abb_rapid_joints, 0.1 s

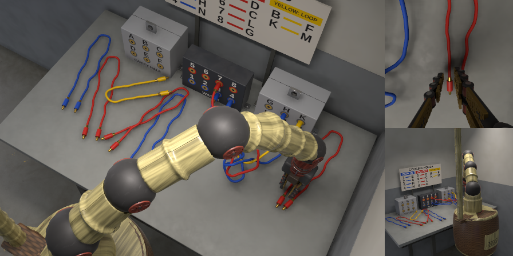R joints 37 45 11 85 1 40 147, 562 -395 49, -1 1 -100, -8 -100 -1, 24. Torso joints 261. Base. Camera -112 -385 1450, 44 23 -87, 50 -86 2
MoveAbsJ [36.8,44.9,10.7,84.8,0.7,40.2,147.3], vmax, fine, tool0;
g_MoveTo 24.4;
Set_torso [261.5];
Set_base [0.0,0.0,0.0];

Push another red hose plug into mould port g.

MoveAbsJ [36.3,47.3,10.9,82.8,0.4,39.3,148.4], vmax, fine, tool0;
g_MoveTo 23.1;
Set_base [0.1,0.0,0.0];
